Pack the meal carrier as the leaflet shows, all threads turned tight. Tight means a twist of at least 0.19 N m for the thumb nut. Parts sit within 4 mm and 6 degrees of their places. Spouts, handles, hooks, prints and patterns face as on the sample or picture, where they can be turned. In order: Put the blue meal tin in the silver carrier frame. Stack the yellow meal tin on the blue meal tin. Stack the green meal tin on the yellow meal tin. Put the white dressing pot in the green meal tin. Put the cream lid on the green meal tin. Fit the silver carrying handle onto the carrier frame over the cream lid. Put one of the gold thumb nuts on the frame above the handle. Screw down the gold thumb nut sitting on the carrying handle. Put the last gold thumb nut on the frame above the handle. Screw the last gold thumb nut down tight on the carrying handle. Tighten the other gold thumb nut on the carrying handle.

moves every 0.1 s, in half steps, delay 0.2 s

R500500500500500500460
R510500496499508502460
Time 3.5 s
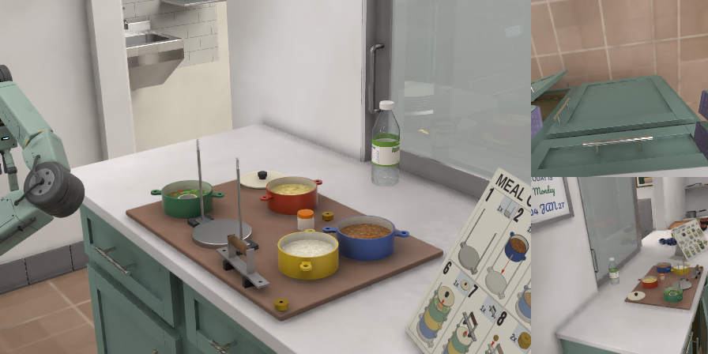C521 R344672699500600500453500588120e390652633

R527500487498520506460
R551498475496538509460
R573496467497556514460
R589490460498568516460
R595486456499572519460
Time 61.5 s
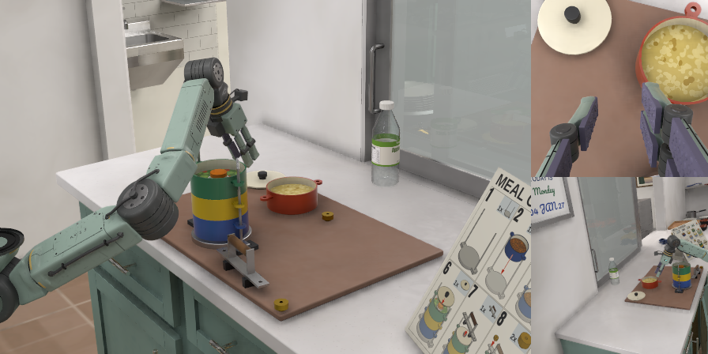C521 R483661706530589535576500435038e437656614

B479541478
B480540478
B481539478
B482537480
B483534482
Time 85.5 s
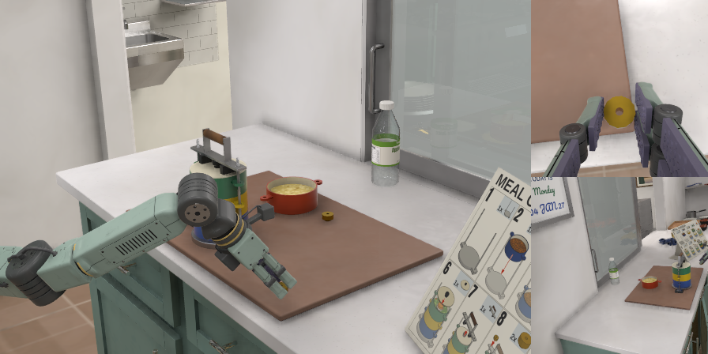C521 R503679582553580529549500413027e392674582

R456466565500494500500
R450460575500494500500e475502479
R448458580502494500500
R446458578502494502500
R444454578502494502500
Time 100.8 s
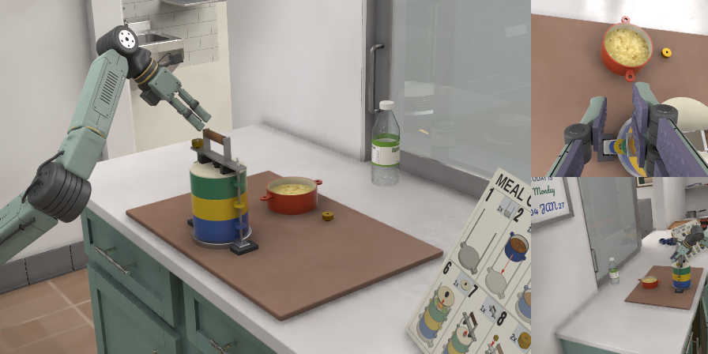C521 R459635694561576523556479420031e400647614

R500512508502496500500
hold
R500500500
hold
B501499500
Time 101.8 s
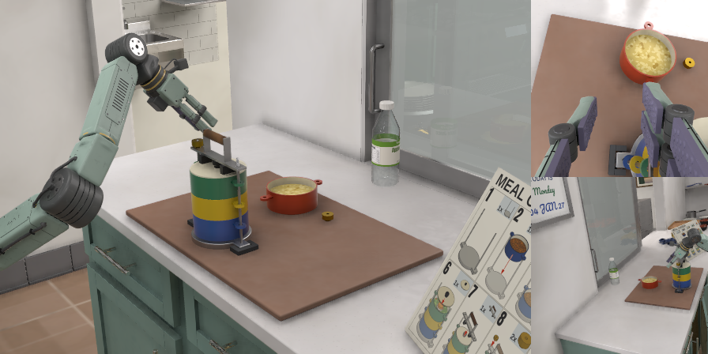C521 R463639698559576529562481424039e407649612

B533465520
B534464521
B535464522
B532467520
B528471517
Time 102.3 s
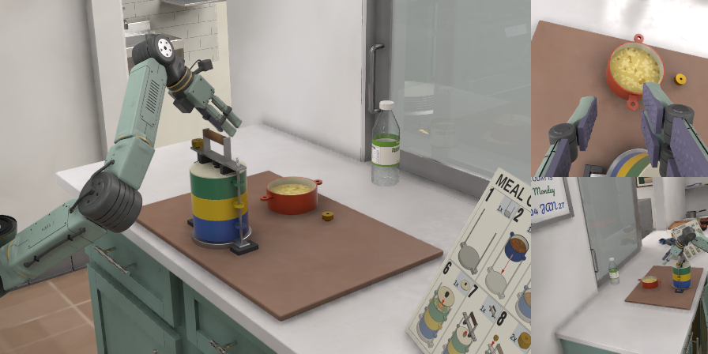C521 R478639695556576533568481429039e429649606

B522477514
B515484510
B507493505
hold
hold
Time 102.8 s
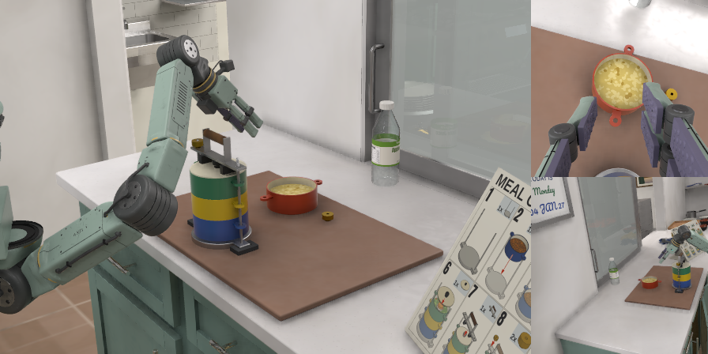C521 R487639694554576536571481432039e442649603

hold
hold
hold
hold
R514508498500496500500
R531520493500492500500
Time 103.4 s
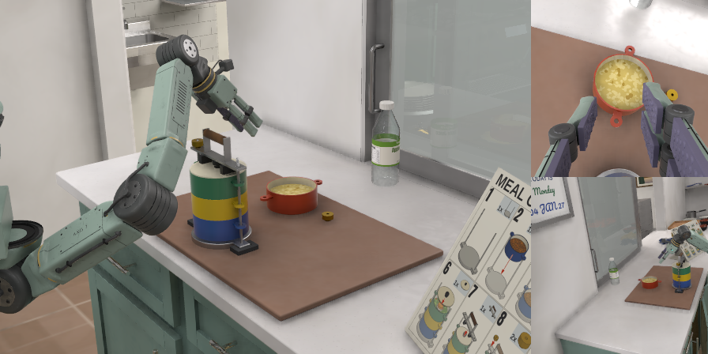C521 R487639695554576536571481432039e441649603

R552538488500488500500
R566550485502482502500
R575560480503478506500
R577564477505476509500
R577566477505476511500
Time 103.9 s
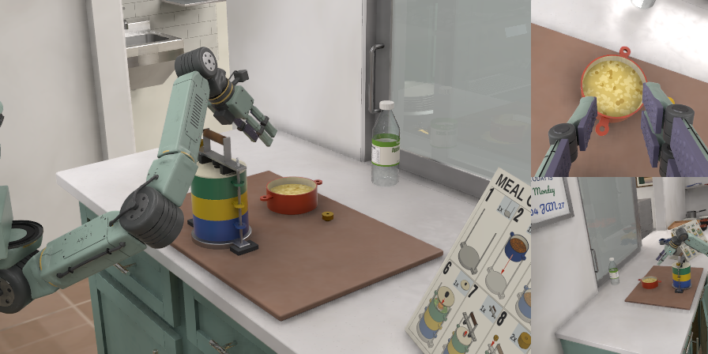C521 R499648692549576542579483441039e446660599

R575566478503478510500
R575566478503478510500
R573564478503478510500
R571564478503478510500
R560556483501480508500
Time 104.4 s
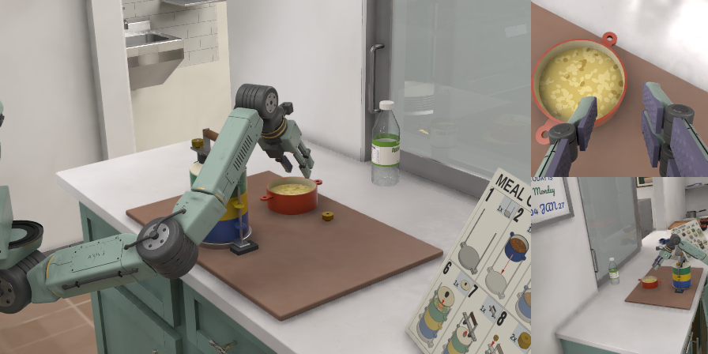C521 R520666685530579554591493459039e452674602

R542540487499486506500
R525524491500492504500
R513510495
hold
R500500500
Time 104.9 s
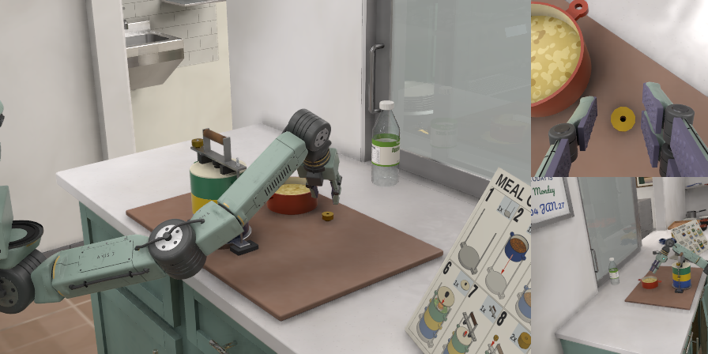C521 R532678682516580558596501473039e454676610

hold
hold
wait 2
R498498502
hold
hold
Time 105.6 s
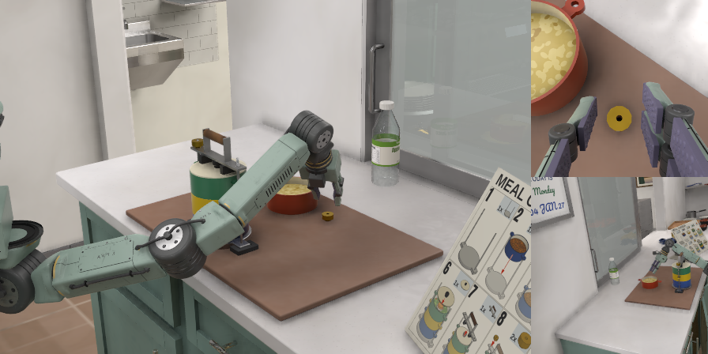C521 R533678682517580558596500472039e454676609

hold
R502514498
R502530498
R502538498
R500536500
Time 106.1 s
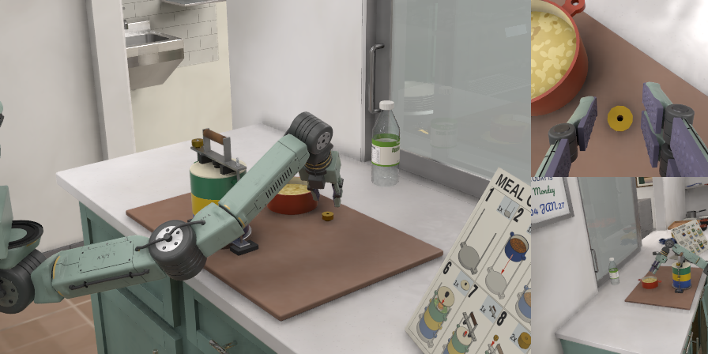C521 R533681681517580558596500472039e454678608

R498530500
R500526500
R500516500
hold
hold
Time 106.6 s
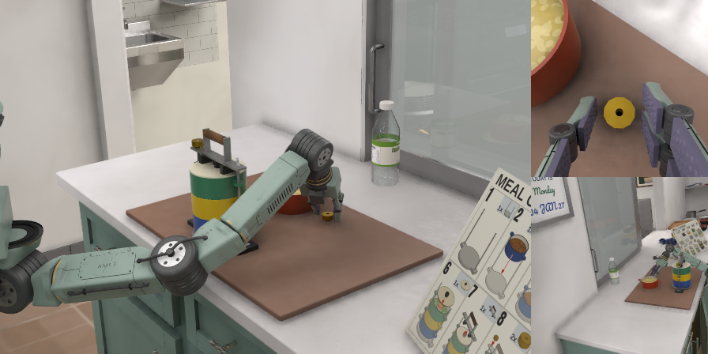C521 R533689682517580558596500472039e455683605

R500498500500500500461
hold
hold
hold
hold
hold
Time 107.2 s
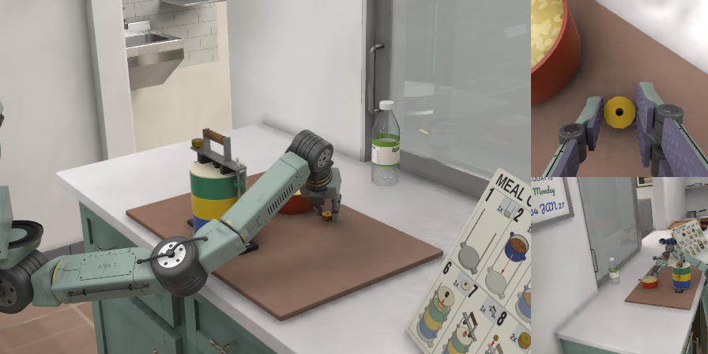C521 R533688682517580558596500472026e455683605

hold
hold
R500498500
R500482500
R500464500
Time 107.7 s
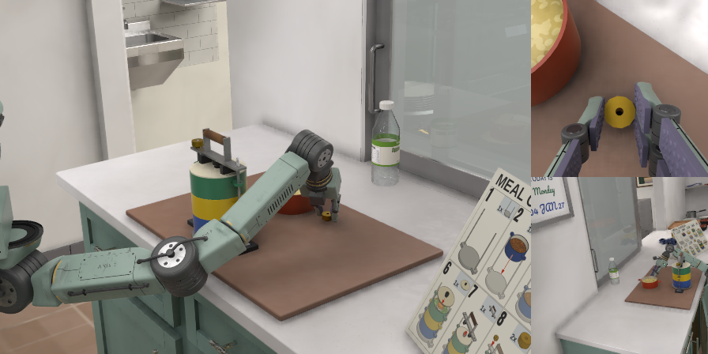C521 R533688682517580558596500472025e455683605

R498458500
R500466500
R500480500
hold
hold
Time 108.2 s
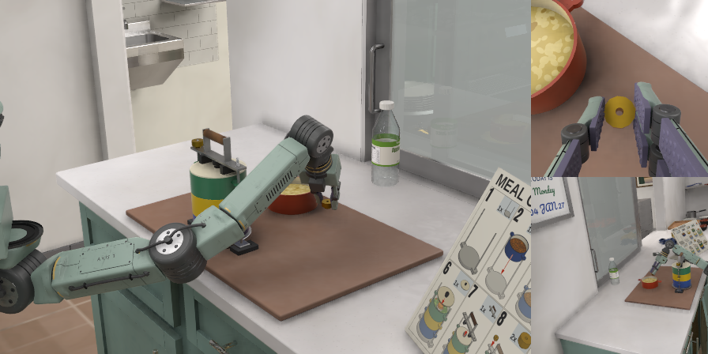C521 R532680681517580558596500472025e454677608

hold
R491488493
R480474484e494502481
R463456470
R452444462
R445432455
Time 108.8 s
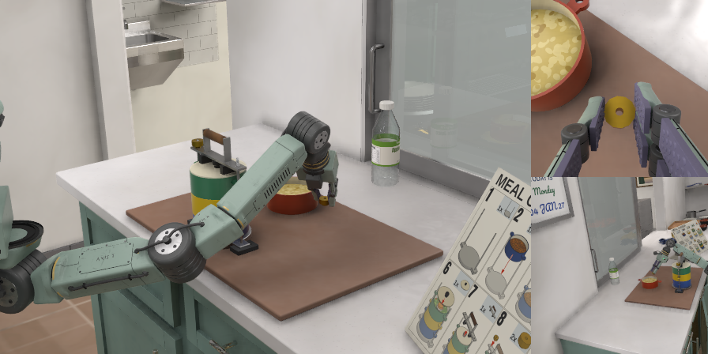C521 R529676679517580558596500472025e453677604

R443428455
R443426455
R443428453
R441428453
R439428451
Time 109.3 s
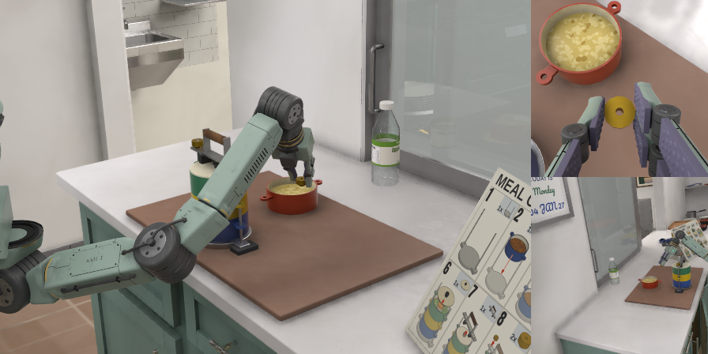C521 R514657667517580558596500472025e448669593

R439428453
R441430453
R441438451
R436444446
R434466446e463486452
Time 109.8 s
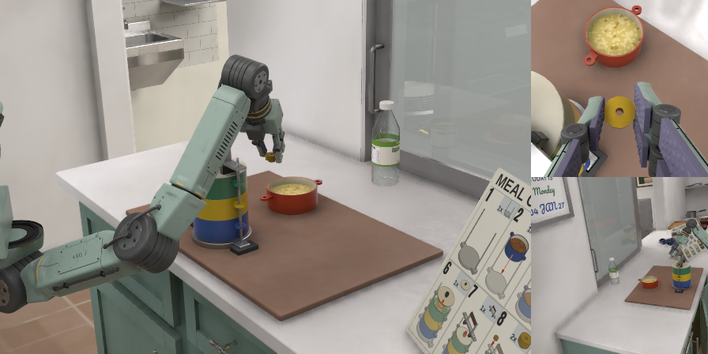C521 R498638654517580558596500472025e440659585

R435486450e462498443
R452502462e471508452
R472510477e480508465
R487510490e486504480
hold
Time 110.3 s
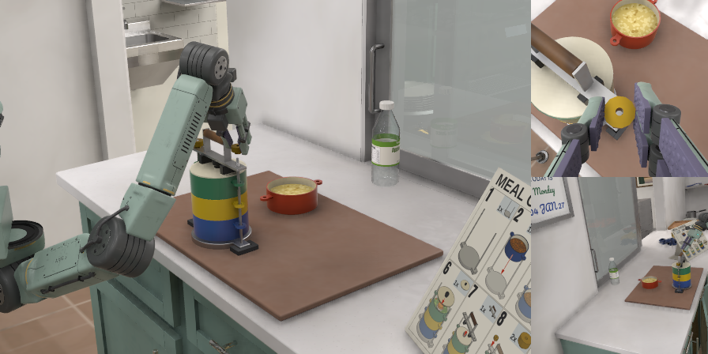C521 R482632641517580558596499472025e432658573

hold
hold
R505502511
R509504523
R511506529
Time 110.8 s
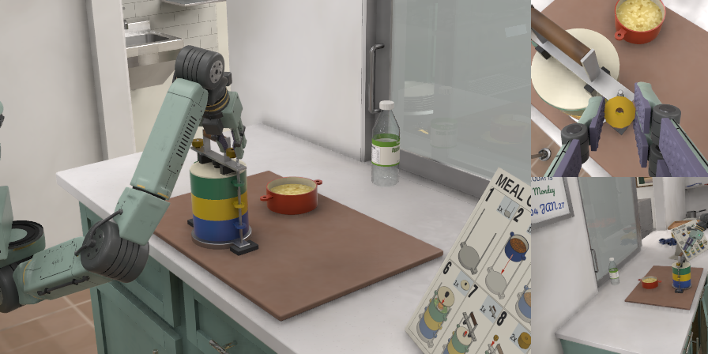C521 R481633641517580558596500472025e432658573

R509508527
R504510517502500498500
R502512504
R500516500
R500516500
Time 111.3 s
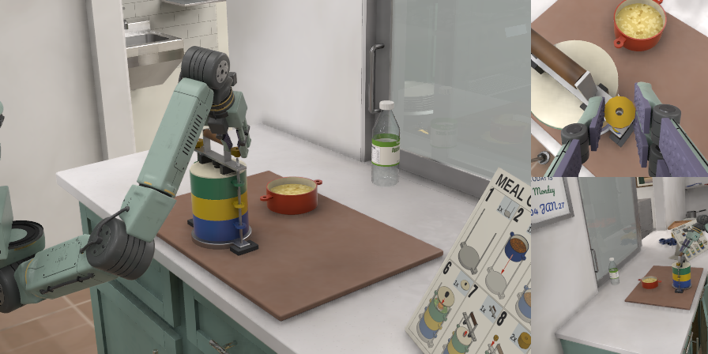C521 R483636647517579558596500472025e433660574

R500518500
R500516500
R500510500
hold
hold
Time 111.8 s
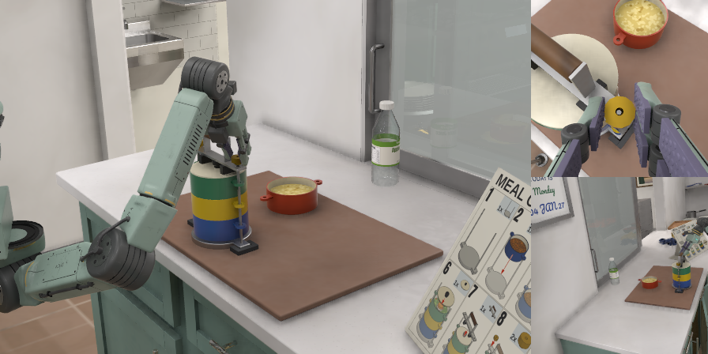C521 R483640647517579559596500472025e434663572

R500502500500514502500
R498500500500528502500
R498500500500538500500
R498500500500542500500
R498500500500540502500
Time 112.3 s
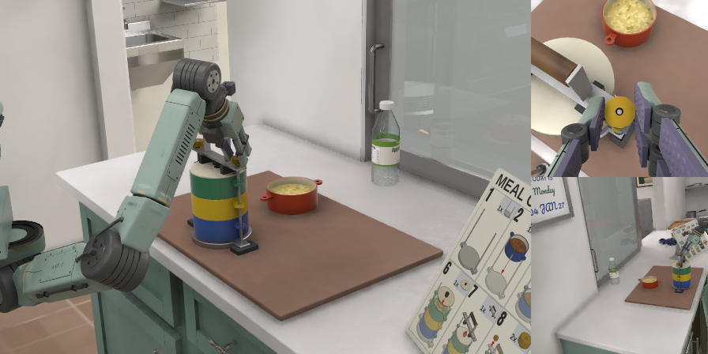C521 R483640647527579555590500456025e430661569

R498500500500532502510
R500500500500518500507
hold
hold
R500496500
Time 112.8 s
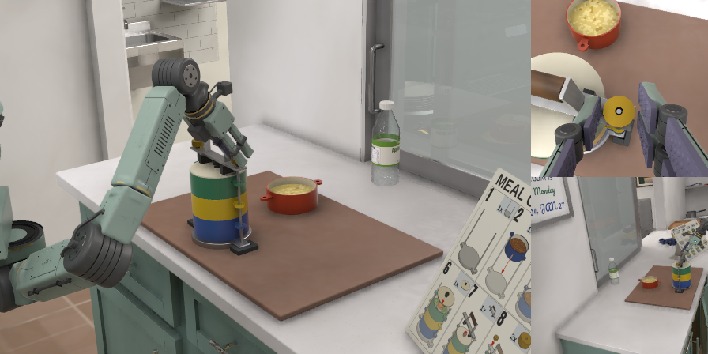C521 R483640647540579547576500435032e425657566

R498482500
R498470502500500500468
R502474502498502498500
R506488501499502492500
R506498501497502488500
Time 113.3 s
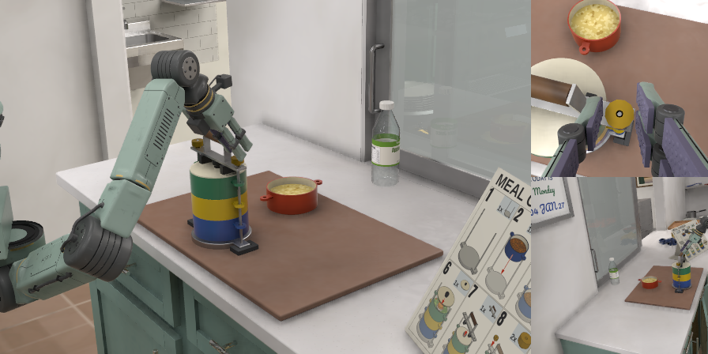C521 R483635647540579546576499435022e425654569

R504502500493502487500
R502504502493502487500
R502506502493502489500
R502510500497500494500
R500512500
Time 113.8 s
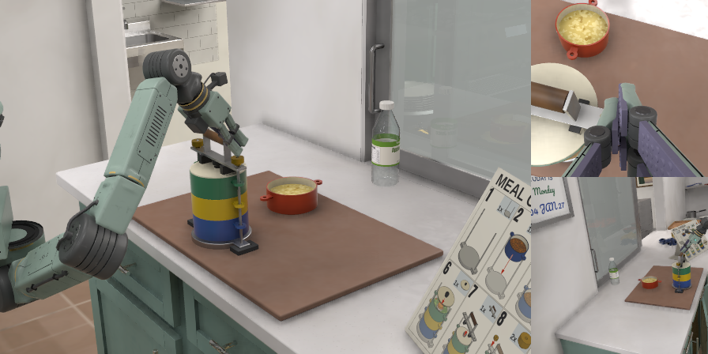C521 R484635648550576542574487434000e423653567

R500508500
hold
hold
R489504505
R481504508
R484504518
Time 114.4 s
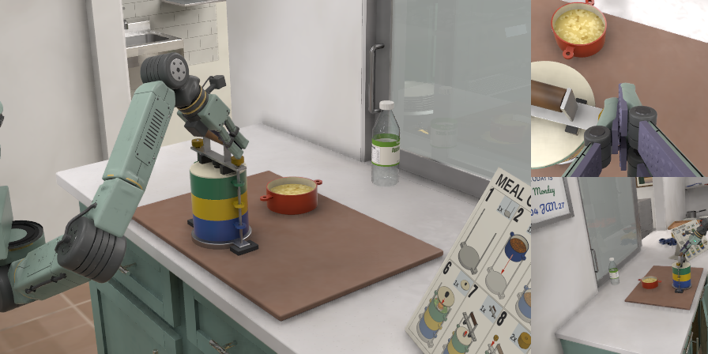C521 R484636648551575542574486434000e423654566

R495504526
R511504525
R522504519500500500500
R528504505
R525504491
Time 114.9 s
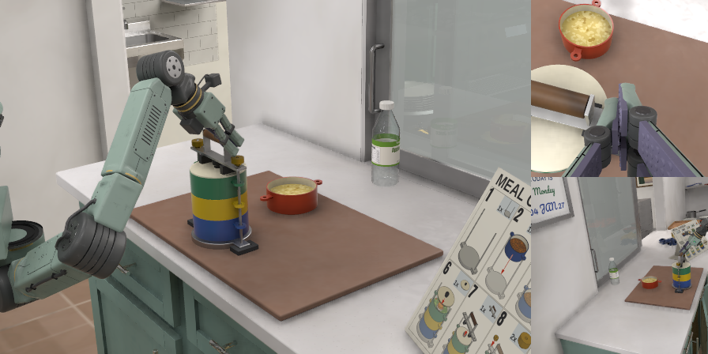C521 R483636652551576541574486434000e424652569

R516504480
R507504473
R493504475
R480504484
R476504497
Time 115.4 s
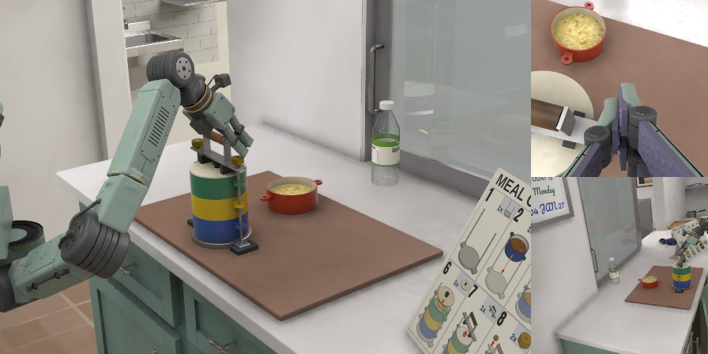C521 R486636649551575542574486434000e423654567

R477504509
R486504520
R495504528
R509504527e516496518
R522504519e518500518
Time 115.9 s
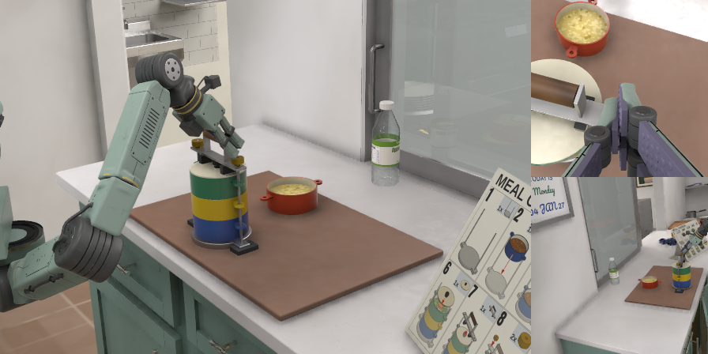C521 R481636650551575541574486434000e422653567

R528504505
R525504491
R516504480
R507504473
R493504475
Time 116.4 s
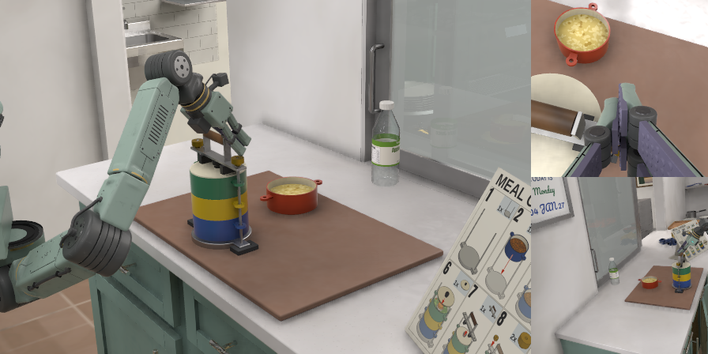C521 R486636652551576541574486435000e425653569

R482504484
R476504497
R475504509
R484504520
R497504528
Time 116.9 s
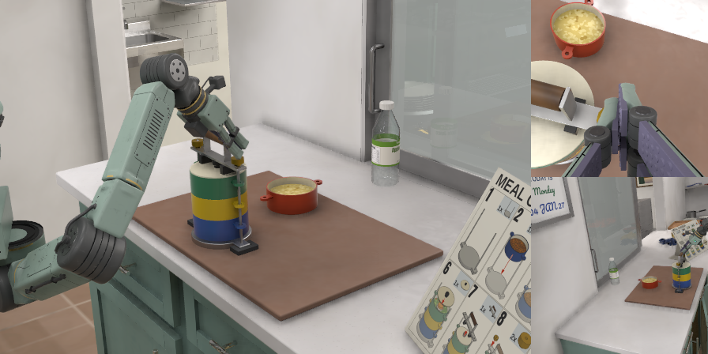C521 R483636648551575541574486434000e422654565

R511504525
R520504518
R526504505
R527504491
R518504480
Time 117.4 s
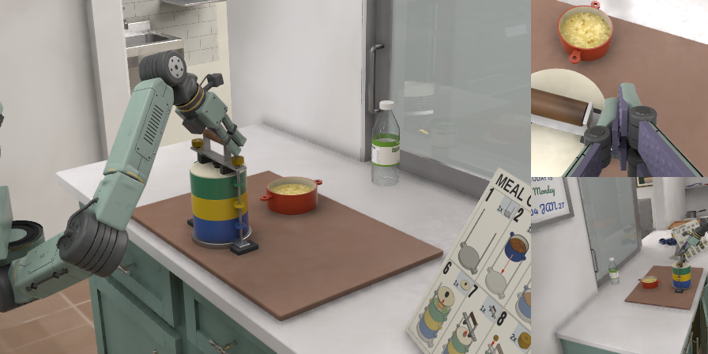C521 R484637653551576541574486434000e424653569

R505504472
R491504475
R482504482
R476504497
R477504509
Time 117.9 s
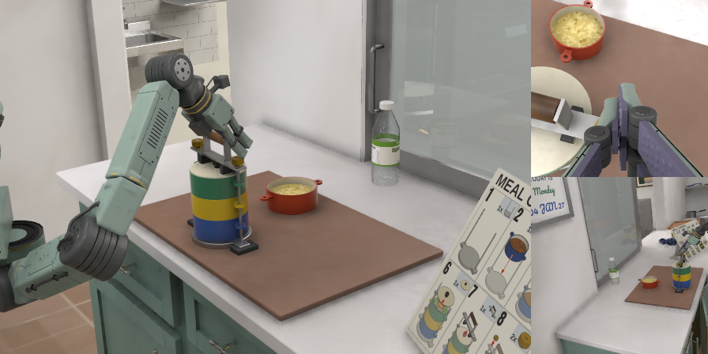C521 R485637648551575542574486434000e423654566

R485504522
R495504528
R509504525
R522504519
R528504505
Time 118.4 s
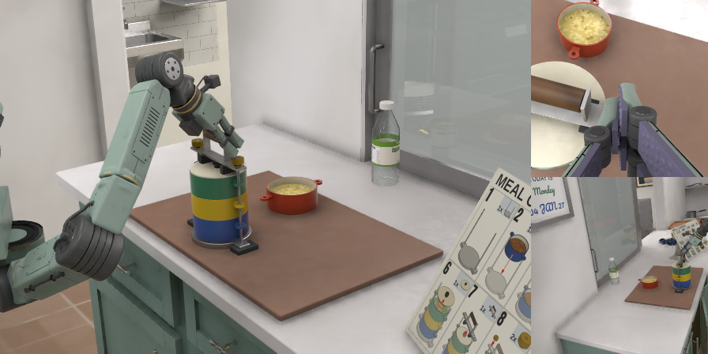C521 R481637651551575541574486434000e423653567

R525504491
R516504480
R505504472
R491504477
R482504484
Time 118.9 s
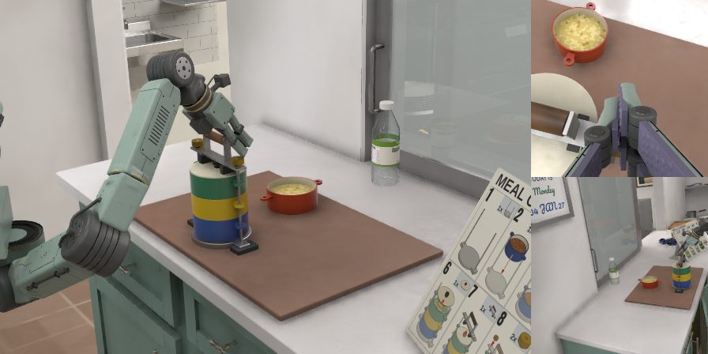C521 R486637650551575542574486435000e424654567

R487504492
hold
hold
R489504505
R479504510
